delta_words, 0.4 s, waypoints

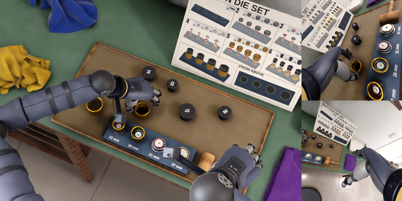R 155 925 245, 0 100 0, 65 0 76, 96, tips 15 -12 123, 21 106 124, 4 106 125, -13 107 122, -28 104 102. L -31 1261 543, 0 100 -1, -94 -1 -33, 57, tips 15 -11 125, 24 -83 126, 7 -83 125, -10 -40 63, -22 -40 58. Camera 1321, 0 91 41, 100 0 0

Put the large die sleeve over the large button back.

R up 1 L down 2 tipaway 0 close 5t500496500i500504500m500504500r500500502l501500501
